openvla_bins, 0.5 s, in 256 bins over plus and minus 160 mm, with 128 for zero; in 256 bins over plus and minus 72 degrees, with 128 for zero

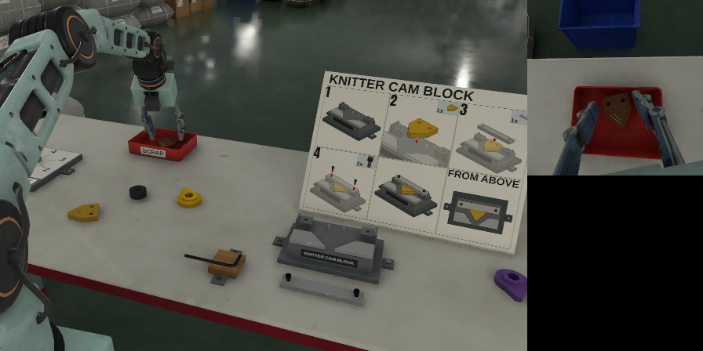R -261 -115 1219, 1 60 80, 100 2 -3, 63. Base. Camera 530, 3 -88 -48

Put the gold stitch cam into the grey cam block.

122 112 86 123 139 141 137 128 128 128
